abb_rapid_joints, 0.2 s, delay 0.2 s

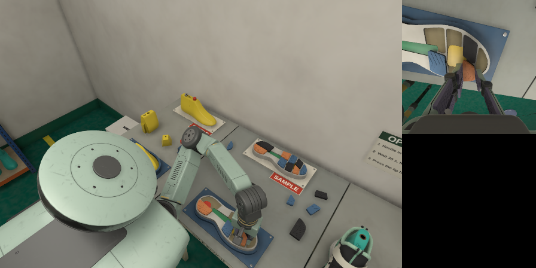R joints -24 113 56 129 51 98 53, 408 -228 64, 0 0 -100, 20 -98 1, 25. Torso joints 477. Base. Camera 56 -383 916, 52 50 -69, 67 -74 -3
MoveAbsJ [-23.9,113.3,56.4,129.1,50.9,98.2,53.3], vmax, fine, tool0;
g_MoveTo 24.6;
Set_torso [476.9];
Set_base [0.0,0.0,0.0];

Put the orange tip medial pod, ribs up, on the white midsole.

MoveAbsJ [-24.0,112.8,57.4,130.2,51.8,97.3,53.0], vmax, fine, tool0;
g_MoveTo 15.3;
Set_base [0.0,-0.1,0.0];
